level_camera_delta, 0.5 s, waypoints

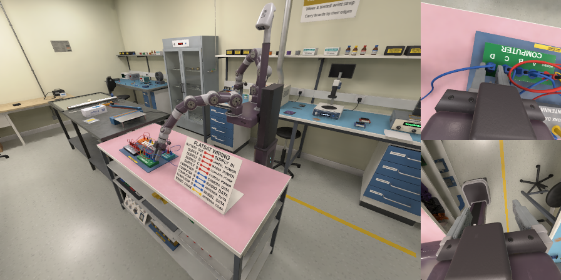R 271 462 1786, 0 100 0, 64 0 76, 94. L -430 720 1081, -37 83 -42, -74 1 67, 26. Base. Camera 773, -2 47 88, 100 3 0

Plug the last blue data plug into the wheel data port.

R501500501500500500500 L541411544500500500501 B500500500
